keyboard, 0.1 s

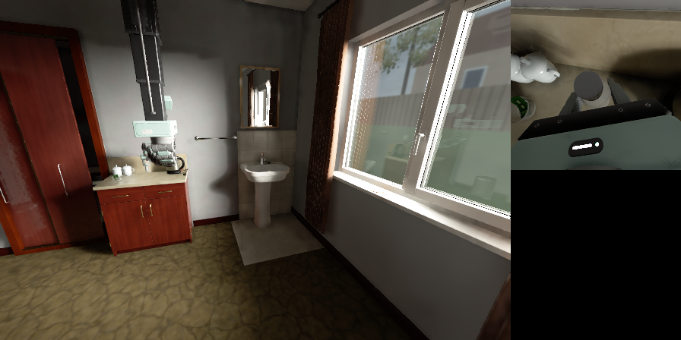R -1181 508 1951, -39 79 47, 76 0 65, 52. Base. Camera 632, 0 28 96, 100 0 0

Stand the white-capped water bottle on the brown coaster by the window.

> d5 r19 s5 x4
